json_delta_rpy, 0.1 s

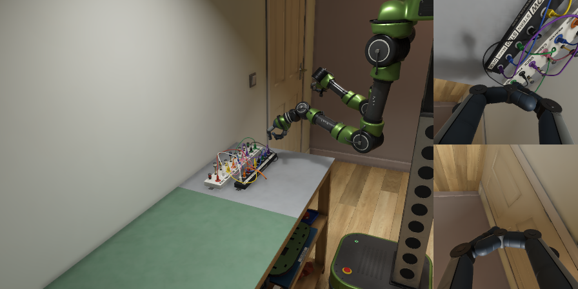R 533 -503 1064, 56 -65 -52, 83 48 28, 0, tips 0 -18 146, 12 -22 97, -12 20 146. L 591 75 938, 47 -17 -87, 78 53 32, 0, tips 0 18 146, 12 21 97, -12 -20 146. Base. Camera -48 1650 1624, 50 -78 -39, -86 -51 -7

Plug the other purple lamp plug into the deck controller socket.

{"left": {"position": {"x": -0.2, "y": -0.1, "z": 19.3}}}
